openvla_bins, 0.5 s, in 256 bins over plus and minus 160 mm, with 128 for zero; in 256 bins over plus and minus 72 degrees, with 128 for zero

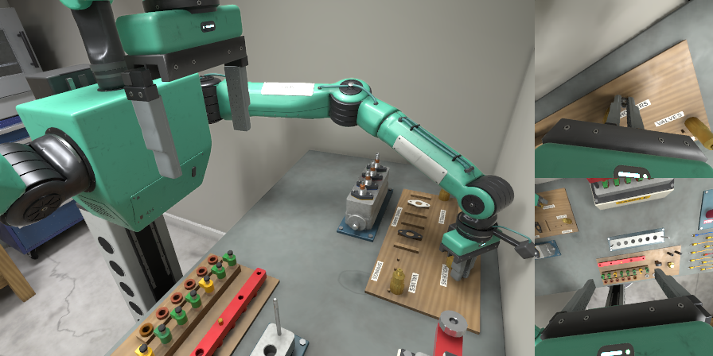R -61 -41 320, 9 86 50, -49 48 -73, 110. L 438 216 683, 9 86 50, -94 24 -24, 12. Base. Camera 592, -9 -86 -50

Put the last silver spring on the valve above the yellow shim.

128 128 128 128 128 128 255 118 78 106 128 126 127 15 128 128 128
